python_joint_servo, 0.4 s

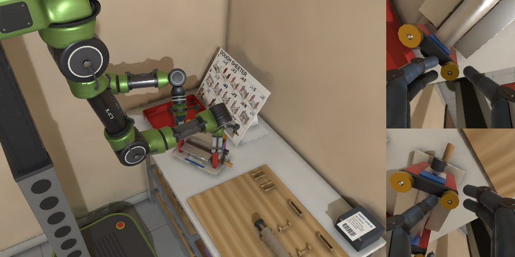R joints 3 7 85 34 -71 118, 544 -184 150, -2 -1 -100, -59 -81 1, 36, tips 0 -27 145, 12 26 146, -12 26 146. L joints -24 11 79 39 -91 89, 470 -24 151, 1 1 -100, -42 -91 -1, 36, tips 0 28 146, 12 -26 147, -12 -26 147. Torso joints 830. Base. Camera -94 -996 1223, 39 61 -69, 84 -55 0
right.servo_j([0.045, 0.117, 1.478, 0.597, -1.242, 2.064])
right.gripper.move(0.036)
right.move_thumb(0.000, -0.027, 0.145)
right.move_index(0.012, 0.026, 0.146)
right.move_middle(-0.012, 0.026, 0.146)
left.servo_j([-0.413, 0.199, 1.374, 0.687, -1.580, 1.553])
left.gripper.move(0.036)
left.move_thumb(0.000, 0.028, 0.146)
left.move_index(0.012, -0.026, 0.147)
left.move_middle(-0.012, -0.026, 0.147)
torso.move(0.830)
base.move(0.000, 0.000, 0.000)

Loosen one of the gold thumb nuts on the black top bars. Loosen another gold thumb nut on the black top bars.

right.servo_j([-0.056, 0.037, 1.576, 0.133, -0.925, 2.930])
right.gripper.move(0.010)
right.move_thumb(0.000, -0.010, 0.141)
right.move_index(0.012, 0.012, 0.144)
right.move_middle(-0.012, 0.012, 0.144)
left.servo_j([-0.446, 0.338, 1.183, 0.555, -1.960, 0.956])
left.gripper.move(0.024)
left.move_thumb(0.000, 0.020, 0.146)
left.move_index(0.012, -0.019, 0.147)
left.move_middle(-0.012, -0.020, 0.147)
